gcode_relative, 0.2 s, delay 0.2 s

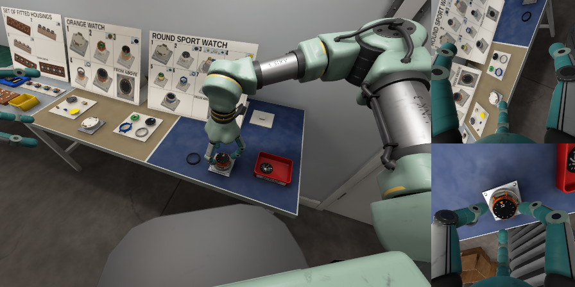R 426 -82 64, 0 0 -100, -98 -20 0, 55, tips 0 -36 146, 31 18 146, -31 18 146. L 459 336 255, 35 -72 -59, -94 -28 -21, 142, tips 0 82 147, 71 -41 147, -71 -41 147. Base. Camera 103 -12 498, 64 -10 -76, -16 -99 0

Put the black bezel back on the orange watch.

T1 G91 G1 X3.0 Y6.2 Z1.4 A0.0 B0.1 C13.5 S55.8
